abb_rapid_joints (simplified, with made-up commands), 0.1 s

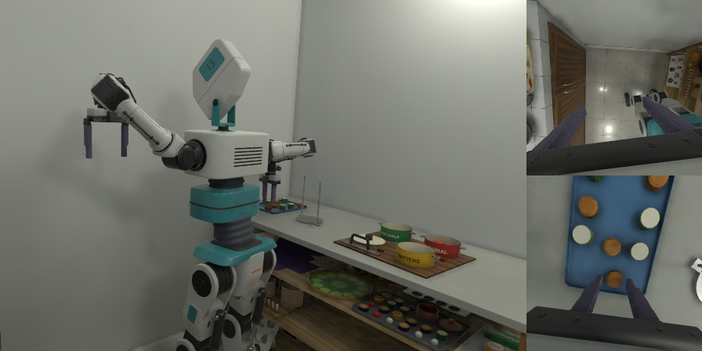R joints 76 103 -94 91 -87 73 86, 278 -631 46, 0 0 -100, -99 14 0, 53. L joints -1 127 26 110 133 -96 32, 330 340 362, 0 0 -100, 0 -100 0, 128. Torso joints 396. Base. Camera -964 1117 527, 59 -80 -15, -80 -60 6
T_ROB_R: MoveAbsJ [76.3,102.8,-93.5,90.6,-87.1,73.1,85.6], v10, fine, tool0;
T_ROB_R: g_MoveTo 53.5;
T_ROB_L: MoveAbsJ [-0.9,126.8,26.2,110.2,133.2,-96.4,31.9], v10, fine, tool0;
T_ROB_L: g_MoveTo 128.0;
Set_torso [396.4];
Set_base [0.0,0.0,0.0];

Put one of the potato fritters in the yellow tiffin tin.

T_ROB_R: MoveAbsJ [75.2,102.1,-95.2,90.1,-86.9,70.3,85.6], v100, fine, tool0;
Set_base [0.0,0.1,0.0];
